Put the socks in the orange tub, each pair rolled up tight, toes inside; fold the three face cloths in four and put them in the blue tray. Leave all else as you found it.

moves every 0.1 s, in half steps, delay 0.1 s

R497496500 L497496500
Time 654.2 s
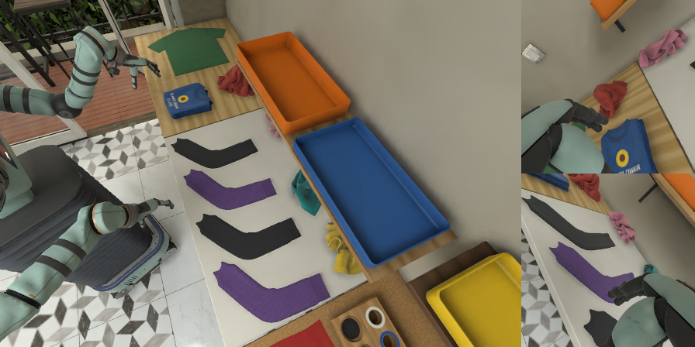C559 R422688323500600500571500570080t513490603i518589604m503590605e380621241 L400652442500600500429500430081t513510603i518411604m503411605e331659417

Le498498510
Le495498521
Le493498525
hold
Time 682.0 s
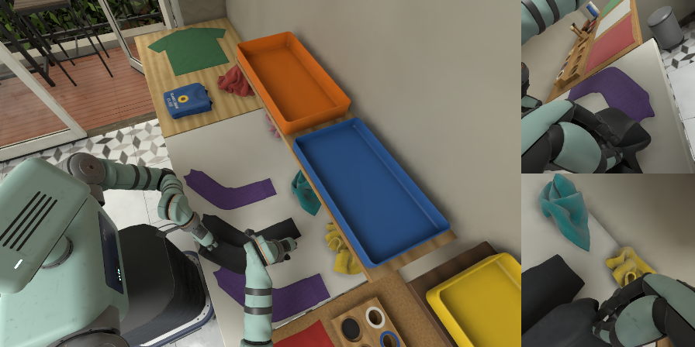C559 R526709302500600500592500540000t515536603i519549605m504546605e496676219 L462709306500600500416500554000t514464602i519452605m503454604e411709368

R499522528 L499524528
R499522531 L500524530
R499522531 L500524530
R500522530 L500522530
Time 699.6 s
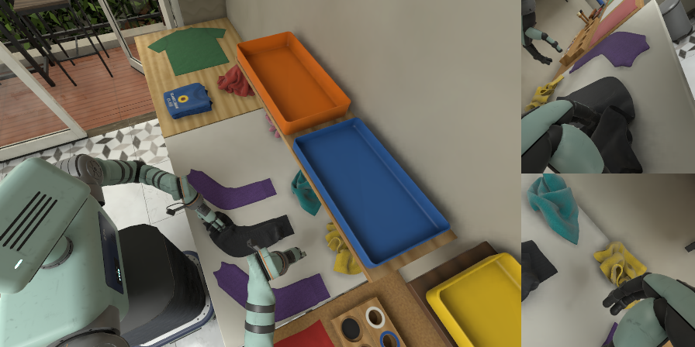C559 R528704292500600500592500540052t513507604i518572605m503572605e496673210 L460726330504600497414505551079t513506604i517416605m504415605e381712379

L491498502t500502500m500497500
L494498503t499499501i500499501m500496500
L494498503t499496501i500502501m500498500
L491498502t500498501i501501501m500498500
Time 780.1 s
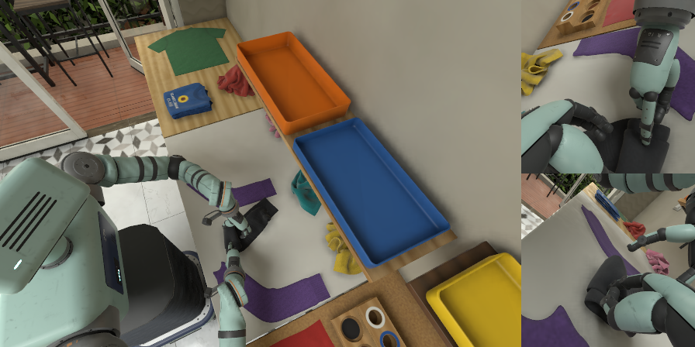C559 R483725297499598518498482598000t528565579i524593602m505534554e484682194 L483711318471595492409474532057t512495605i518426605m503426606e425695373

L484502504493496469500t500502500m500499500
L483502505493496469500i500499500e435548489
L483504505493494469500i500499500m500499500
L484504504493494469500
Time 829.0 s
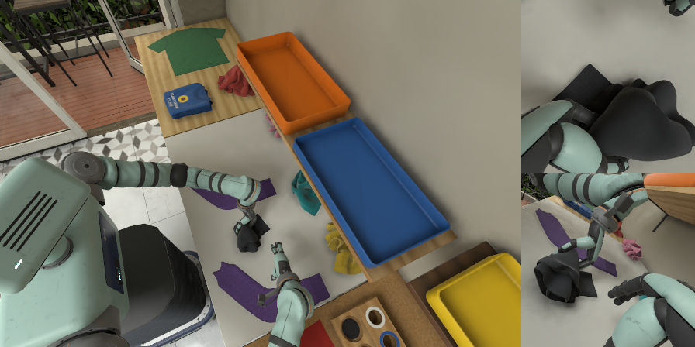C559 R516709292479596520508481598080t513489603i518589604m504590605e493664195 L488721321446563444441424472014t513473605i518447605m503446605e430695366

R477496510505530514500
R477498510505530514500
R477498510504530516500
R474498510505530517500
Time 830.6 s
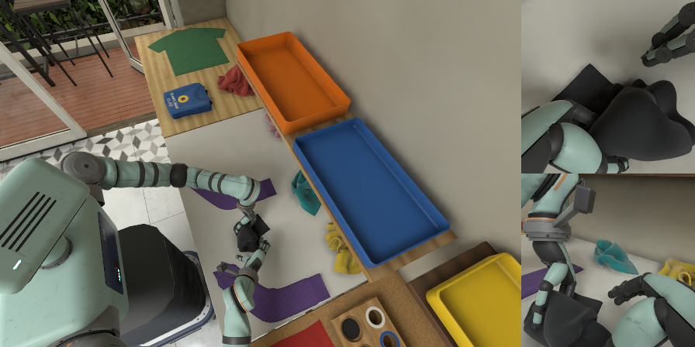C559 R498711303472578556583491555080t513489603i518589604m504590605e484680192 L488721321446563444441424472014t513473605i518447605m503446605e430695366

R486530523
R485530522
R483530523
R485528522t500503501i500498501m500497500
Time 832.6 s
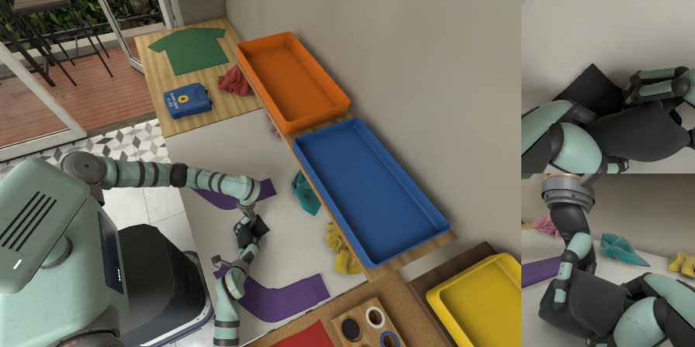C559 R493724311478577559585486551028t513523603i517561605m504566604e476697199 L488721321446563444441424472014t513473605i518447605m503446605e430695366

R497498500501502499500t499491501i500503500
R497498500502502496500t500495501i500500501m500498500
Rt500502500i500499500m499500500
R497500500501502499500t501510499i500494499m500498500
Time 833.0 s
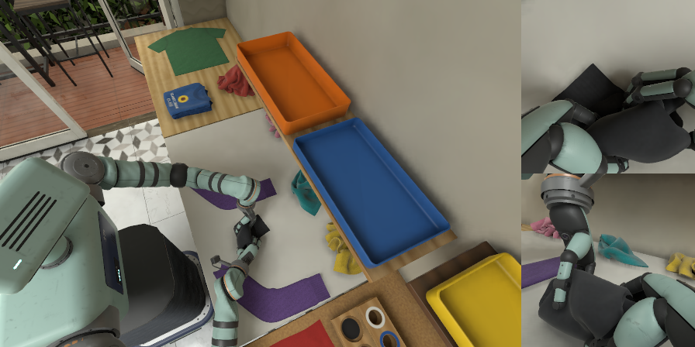C559 R493724311480577561585483549034t513517604i518563605m504564605e474698199 L488721321446563444441424472014t513473605i518447605m503446605e430695366

R497500500501502499500t501516497i500491498m500496499
R497498500501502499500t501515496i500490498m500495499
R496498501501502499500t501512497i500492499m500495500
R497498500501502499500i500493499m500496500
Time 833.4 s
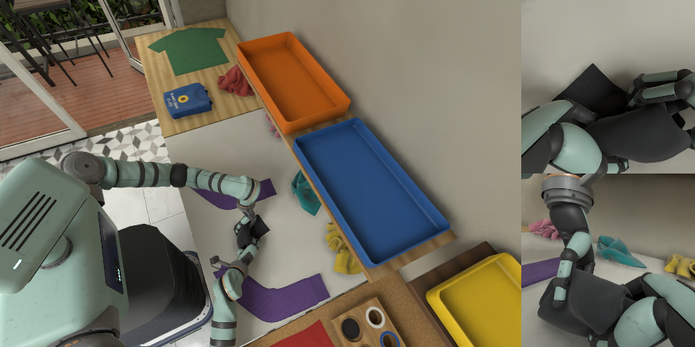C559 R493724311482577562586482548017t514529602i518556604m504561604e473699199 L488721321446563444441424472014t513473605i518447605m503446605e430695366

Rt500507498
Rt500508498i500493498m500496499
Ri499492498m500496499
Rt500509497
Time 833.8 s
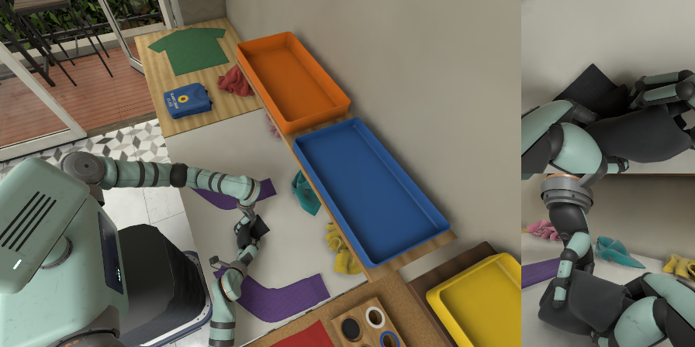C559 R493724311483576562586481547012t514531602i518554604m504558604e472700199 L488721321446563444441424472014t513473605i518447605m503446605e430695366

Rt500507498
Rt500505499i500494499m500498500
Rt500502499i500496499m500499500
Rt500501500i500497500
Rt499500500i500498499
Rt499500501i500499500m500500501
Rt500499501
Rm500501500
Rt500501500m500499500
hold
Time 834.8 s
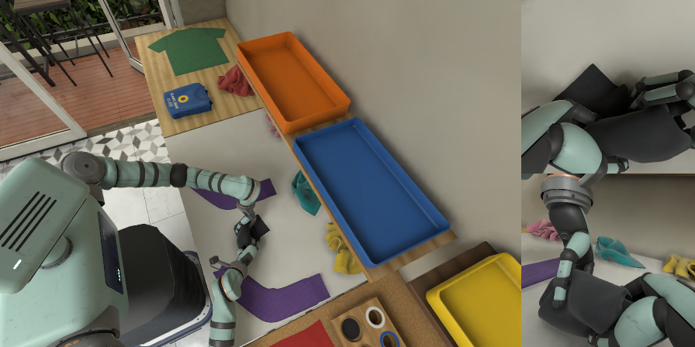C559 R493724311483576562586481547016t513527605i517555605m504556605e472700199 L488721321446563444441424472014t513473605i518447605m503446605e430695366

hold
Rt500501500
L497496500
L496492498t500501500i499500500m500499501
L494490500t500503500i500498500
L494490500t500507500i500495500m500496501
L494490500t500504500i500498500m500499500
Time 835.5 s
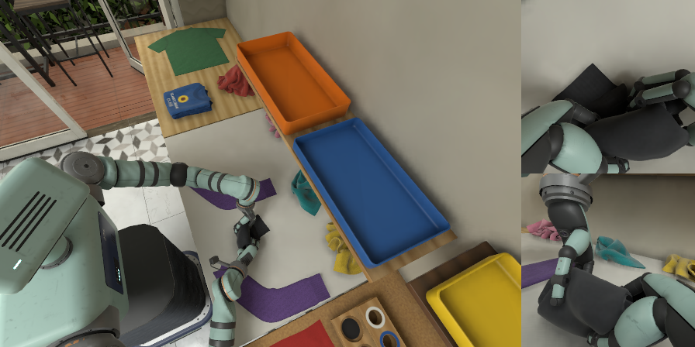C559 R493724311483576562586481547016t513526605i517555605m504556605e472700199 L487720321446563444441424472017t513475605i518445606m503445606e430695366

L494490497t500508500i500493500m500494500
L497488503t500502500i500498500m500499500e503500497
L506484516t500506499i500493499m500494499
L516482529t500501499i500498499m500499499
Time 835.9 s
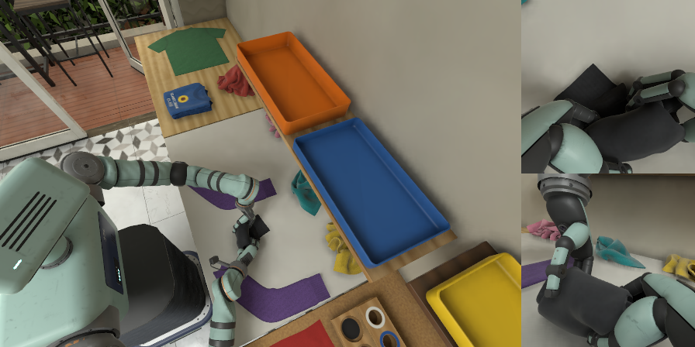C559 R493724311483576562586481547016t513526605i517554605m504556605e472700199 L487718321446563444441424472028t513481605i518439606m503441606e430695367

L520478533t500506500i500493499m500494500
L517480531502500496500t500502500i500499500m500498500
L513486523502496485500t500502500
L512492516500490473500t500498500i500504501m500502500
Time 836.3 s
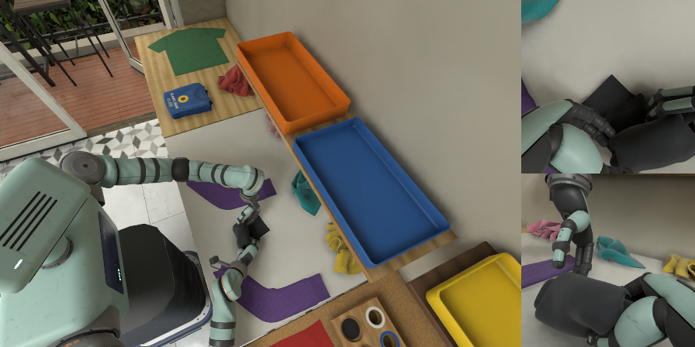C559 R493724311483576562586481547016t513526605i517554605m504556605e472700199 L492714328448565444439426471037t513485604i518435605m503436605e433691369

L509496513500490467500t500496500i500501500m500501500
L508496515501490469500t500499500
L508496512501490469500i500502500m500501500
R499498501 L508496512501490469500t500496499i500504500m500502500
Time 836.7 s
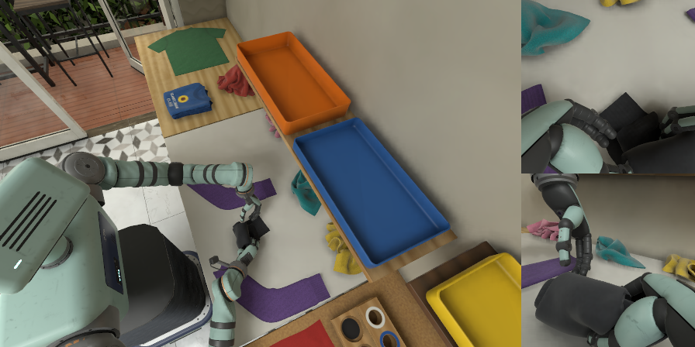C559 R493724311483576562586481547016t513526605i517554605m504556605e472700199 L495714331468574441426442466033t513483604i518436605m503438605e426698368

L508496512500488470500t500497500i500503500m500503500
L509496513500488470500t500496500i500505500m500505500
L509496513501490469500t500497500i500505500
L508496512501490469500t500497500m500505500
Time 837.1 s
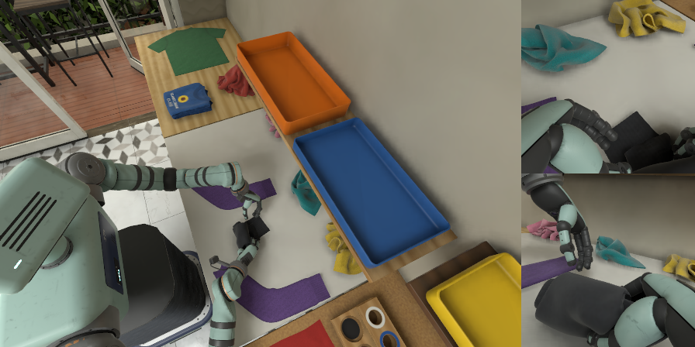C559 R493724311483576562586481547016t513526605i517554605m504556605e472700199 L498714334491579440418460459025t513479604i518441605m503442605e419705366

L508498512500490467500t500497500i500505500m500505500
L507500510500492473500t500497500i500505500m500505500
L504508507499494484500t500497500i500505500m500504500
L504518502500498494500t500497500i500505500m500505500
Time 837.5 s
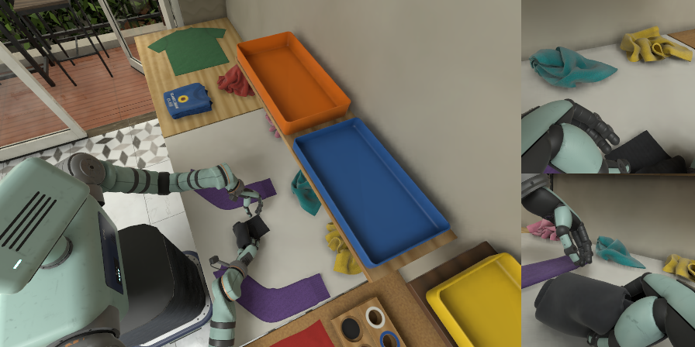C559 R493724311483576562586481547016t513526605i517554605m504556605e472700199 L501714336512579440414478454016t513476604i518447605m503447605e411710364

L503520497t500496500i500504500
L501520499t500496500i500505500m500505500
L501520499t500496500i500505500m500505500
L501518499t499496500i500505500m500505500
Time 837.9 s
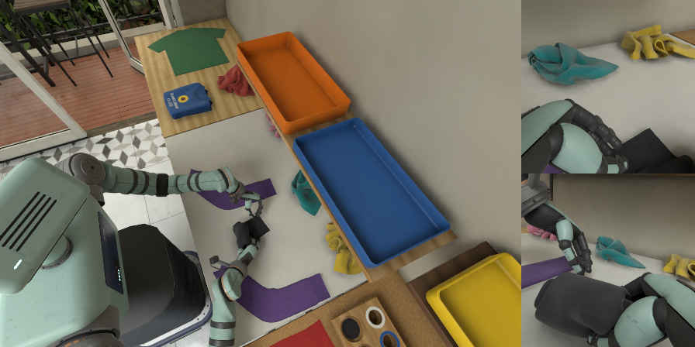C559 R493724311483576562586481547016t513526605i517554605m504556605e472700199 L502719336513579440414479453007t513472604i518453606m503452605e409712363

L500516500t499496500i500505500m500505500
L499514501t500496500
L497512500t500496500
L497508500t500496500i500503499m500503500
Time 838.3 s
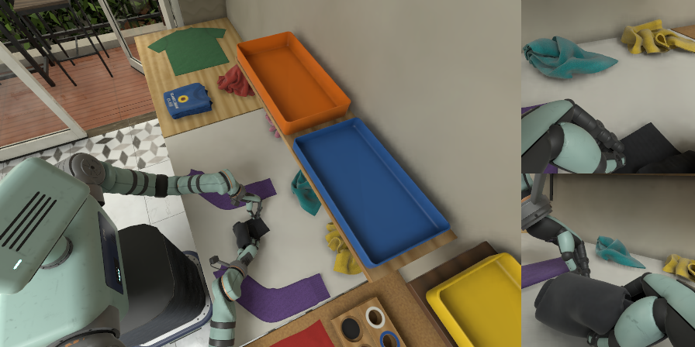C559 R493724311483576562586481547016t513526605i517554605m504556605e472700199 L502724336513579440414478453000t513468604i518457606m503458605e408712363

L499504501t500495500i500505498m500504500
Lt500495500
Lt500493500m500502500
L497498500i499501500
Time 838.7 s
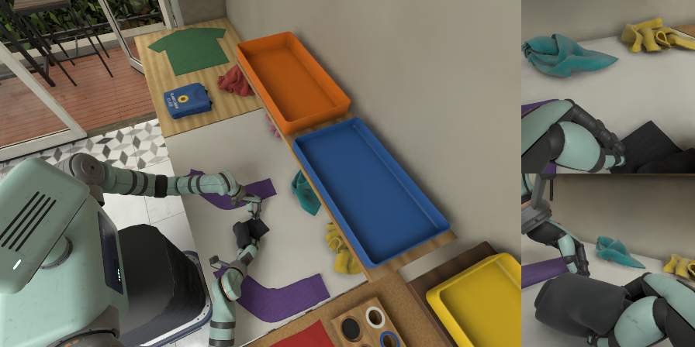C559 R493724311483576562586481547016t513526605i517554605m504556605e472700199 L502725336513579440414479453000t512467606i519459605m503462605e408713363

Lt501490497i499504499m500502499
Lt502483494i498510496m501505498
R500494503491492505500t500500499i500499500 Lt502479492i498514494m501506497
R504492507481484512500m500499500e567440517
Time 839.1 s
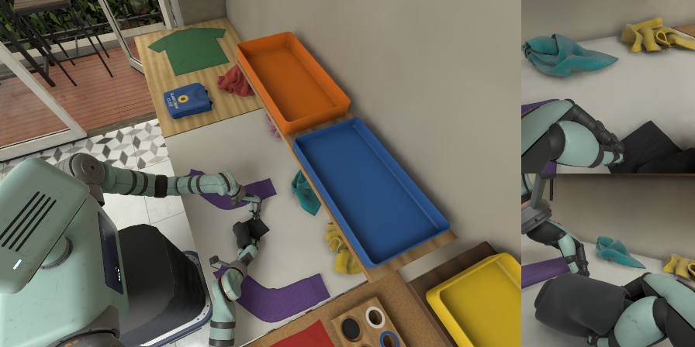C559 R493724311482577562586482548016t513526605i517554605m504556605e472700199 L502725336513579440414479453000t512463605i518458605m504462605e408713363

R505490509475480517500t500499500m500498500
R507490507474478519500
R505488509475480517500t500502500i500498500m500499500
R504488507477484516500t500508498i500495499m500499500
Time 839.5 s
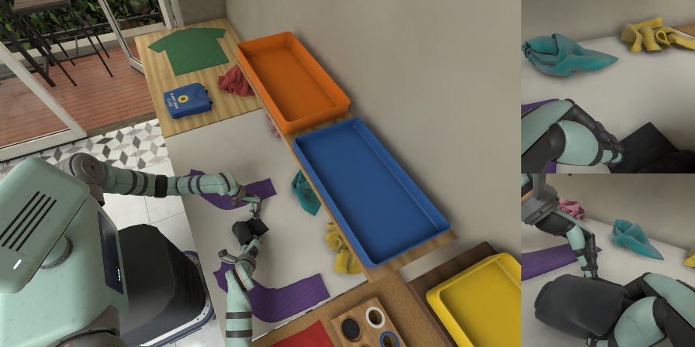C559 R494723312464583543579502562017t513524605i517554605m504554605e487686204 L502725336513579440414478453000t512463605i517459605m503463605e407713363

R504490507477484516500t501510497i500494498m500498499
R505490509477484513500t500507498i500496499
R505490509477484513500t500503500i500498500m500499500
R505492509477486516500t500502500i500499500
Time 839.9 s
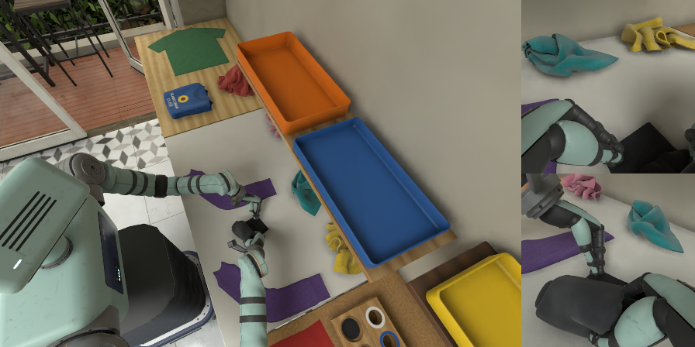C559 R495722314451584523570522568012t513528604i517552605m504553604e495675212 L502725336513579440414479453000t512463605i517459605m503463605e407713363

R504492510477486516500t500501500
R502492509478486515500
R504494507477486516500
R504494507477486516500
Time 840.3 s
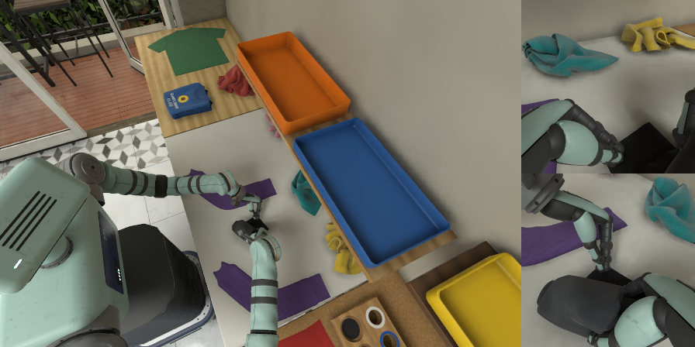C559 R496721315439579503558542570013t513527605i517552605m504553605e500669222 L502725336513579440414479453000t512463605i517459605m503463605e407713363

R502496509478488517500i500499500
R502498509478490517500t500501500
R504498507478488517500
R504498507479488516500
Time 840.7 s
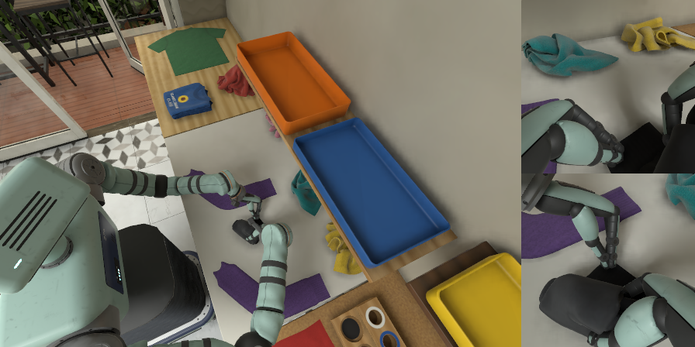C559 R497721316429569484545561566014t513526605i517553605m504553605e501666234 L502725336513579440414479453000t512463605i517459605m503463605e407713363

R504498507479488516500
R503498506478488515500
R500498506485492511500
R499496501
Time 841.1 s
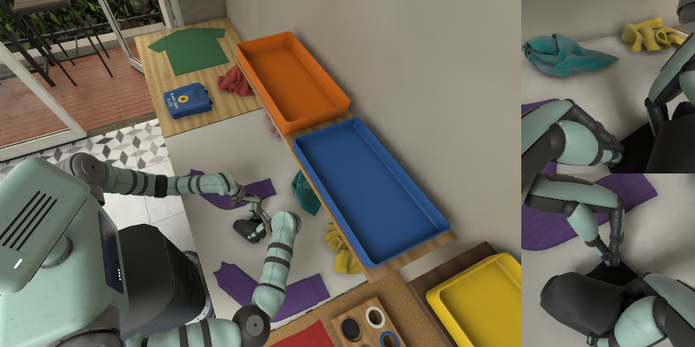C559 R498720317424556468531575559014t513526605i517553605m504553605e499664247 L502725336513579440414478453000t512463605i517459605m503463605e407713363

R499496499
hold
hold
hold
hold
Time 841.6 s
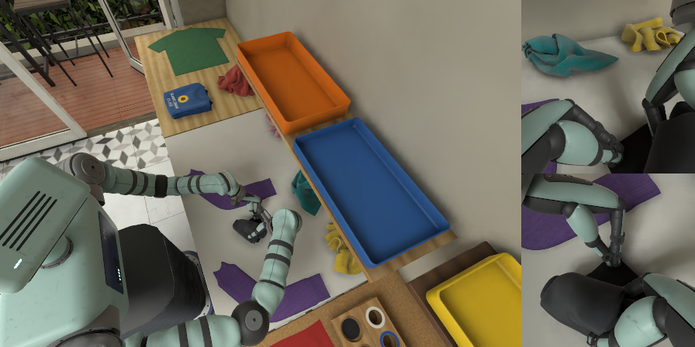C559 R498720317424555467530576558014t513526605i517553605m504553605e499664250 L502725336513579440414478453000t512463605i517459605m503463605e407713363

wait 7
L493482507
L487468515t502484494i499511496m501503498
L485464516t502495498i500502499m500496500
L485462516t501499499i500501500
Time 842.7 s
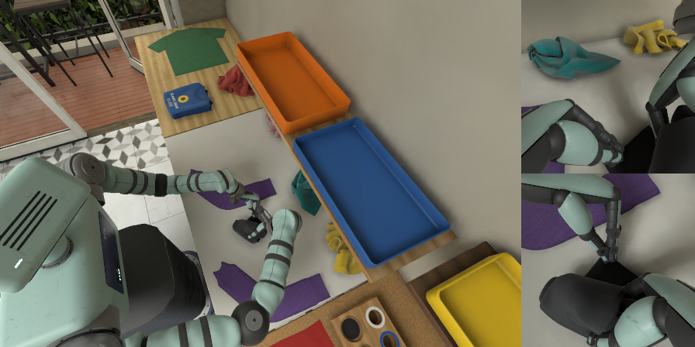C559 R498720317424555467530576558014t513526605i517553605m504553605e499664249 L501722338513579440414479453000t512463605i517458605m504463605e407712364

L484462518t501505499i501495500m499492500
L484466515500498500500t501500499i501499500m500497500
L482476498507492496500t501505500i500494500m500493501
L478484482516486491500t501500500i501495501m500498500
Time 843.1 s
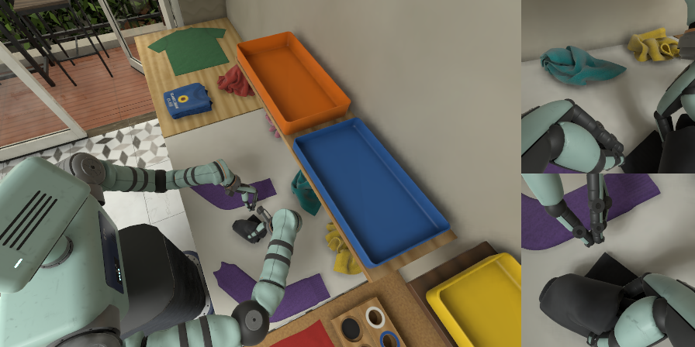C559 R498720317424555467530576558014t513526605i517553605m504553605e499664249 L498715342513579440415479453000t512467605i517458605m503456605e407711367

L477488475520484490500t501505500i500492500m500493500
L477490475520484490500t500501500i500498500m500499500
L477492475520482490500t500506500i500494499m500494500
L477492475520482490500t500502500i500499500m500499500
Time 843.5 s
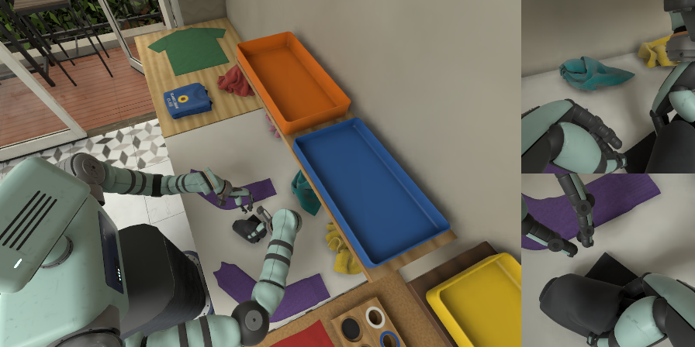C559 R498720317424555467530576558014t513526605i517553605m504553605e499664249 L494712338526585454420492441006t513470605i518451606m503451605e403714363

L479492474517484489500t500507500i500493500m500493500
L479492474517484489500t500501500i500499500m500499500e494508484
L477492475520482490500t500506500i500494500m500494500e499502496
L477492475520482490500t500501500i500499500m500499500e503500500
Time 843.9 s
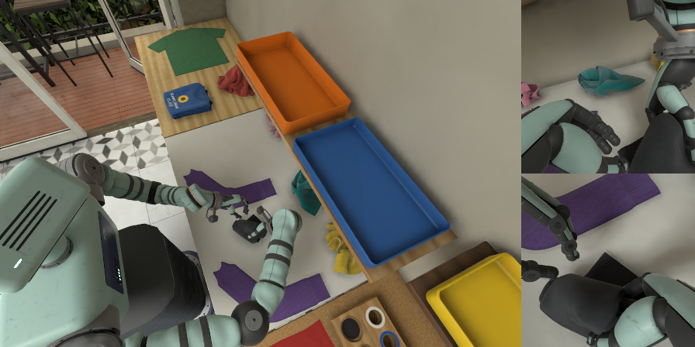C559 R498720317424555467530576558014t513526605i517553605m504553605e499664250 L489711333538587470428508431015t513475605i518447606m503447605e400717357

L477492475520482490500t500507500i500494500m500494500e503502489
L477492475520484490500t500501500i500499500m500499500
L479492474517484489500t500506500i500494500m500494500
L483496475517484489500t500510500i500490500m500490500
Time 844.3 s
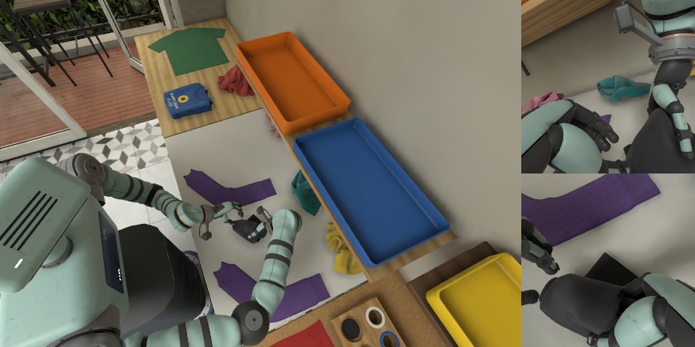C559 R498720317424555467530576558014t513526605i517553605m504553605e499664250 L485710329548587490439525424024t512479605i518443606m503443605e400718355

L499510484512490495500t500515500i500485500m500485500
L517528492t500518500i500483500m500483500
L526536496t500519500i500482500m500482500
L527536494i500487499e516492515
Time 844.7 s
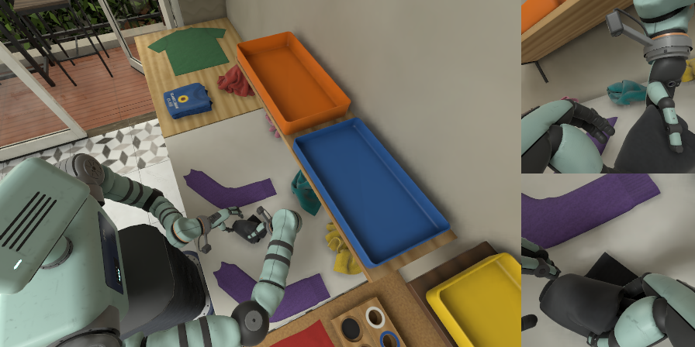C559 R498720317424555467530576558014t513526605i517553605m504553605e499664250 L485713325553585501447534422051t512492605i518428606m503428606e400719351

L527534494i500493499
L523532495
L513518496
hold
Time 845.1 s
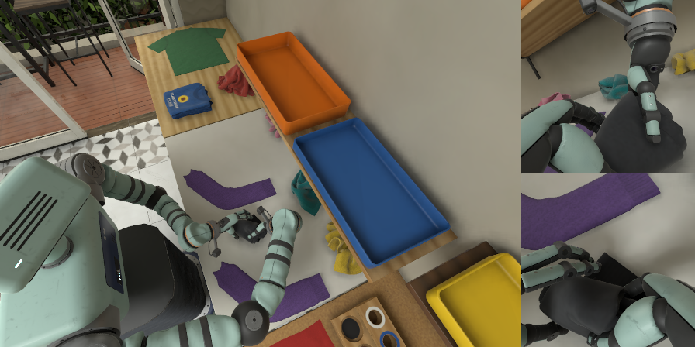C559 R498720317424555467530576558014t513526605i517553605m504553605e499664250 L491721324552585501447534422077t512505605i518416605m503416606e403717353

hold
Lt500498500i500503500m500502500
Li500503501m500501500
L499498499t500492501i500506501m500503500
Lt500499500i500501500m500500499
